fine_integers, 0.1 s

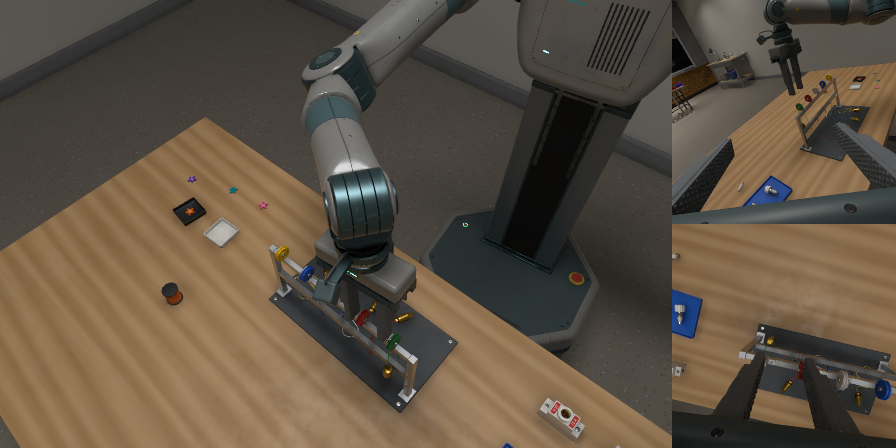R 753 -59 242, 3 6 -100, -4 -100 -6, 48. L 539 317 346, 58 -77 -27, -82 -55 -18, 128. Camera 1036 132 927, -47 -39 -79, -59 81 -5
75336,-5946,24248,-30837,678,-400,4778,53866,31665,34592,18691,-11740,15606,12800

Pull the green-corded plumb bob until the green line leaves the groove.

76952,-3176,23033,-31177,1543,1196,4479,53843,31653,34605,18680,-11757,15616,12800
